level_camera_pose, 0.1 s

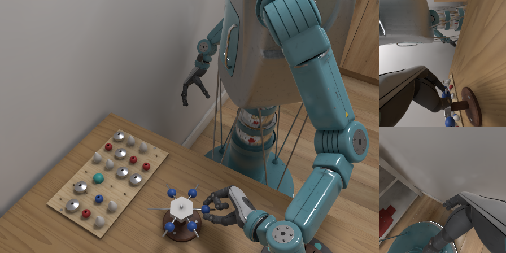R 29 1036 1094, 24 61 -75, -81 56 20, 96, tips 15 -12 123, 21 106 124, 4 106 125. L 45 759 420, -79 60 15, -3 21 -98, 7, tips 15 -31 124, 15 -61 125, 7 -44 63. Base. Camera 1598, 0 74 67, 100 0 0
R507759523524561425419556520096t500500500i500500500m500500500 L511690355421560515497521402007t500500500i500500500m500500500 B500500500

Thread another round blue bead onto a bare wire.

L510690355421560515497521402000t501488497i502512496
